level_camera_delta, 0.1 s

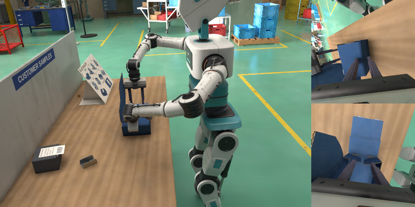R -158 729 1524, 0 100 0, 100 0 3, 60. L -152 729 1265, -2 70 72, 2 72 -70, 36. Base. Camera 820, -3 43 90, 100 6 0

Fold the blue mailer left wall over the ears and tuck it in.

R500506501500500500499 L500502500500500500524 B500500500
